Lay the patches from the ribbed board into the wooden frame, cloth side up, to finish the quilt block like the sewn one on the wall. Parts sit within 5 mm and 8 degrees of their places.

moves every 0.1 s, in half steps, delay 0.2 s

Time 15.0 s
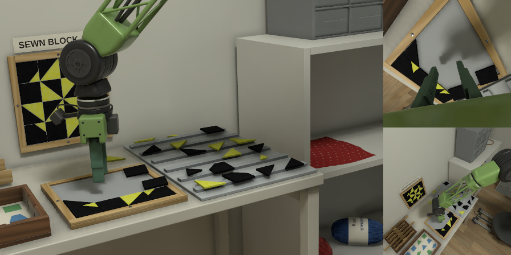C515 R451601531500600500491500600042e536464505

R557500608502446499500
R556500606502446499500
R556500606500446500500
R557500608500446500500
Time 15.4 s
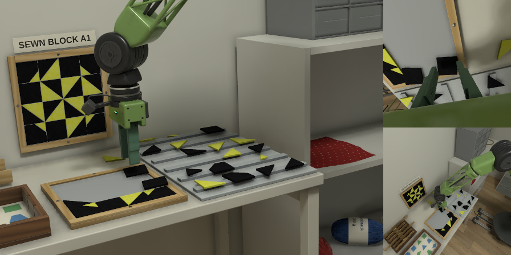C515 R464601554500600500452500588042e544461519

R558500607502446499500
R556500602502448499500
R548500590500454500500
R539500575500462500500
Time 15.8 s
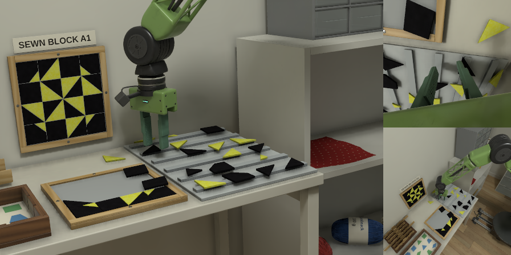C515 R476601578500600500420500560042e551461534

R525500550502474499500
R516500530502486499500
R506500513500494500500
R503500505500498500500
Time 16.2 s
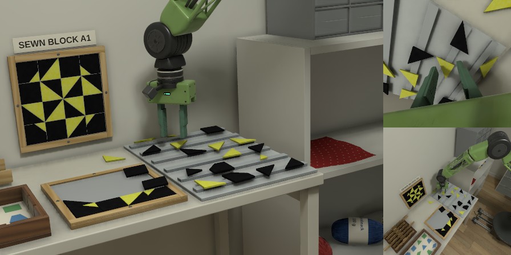C515 R485601595500600500406500535042e557462544

hold
hold
hold
R499508498
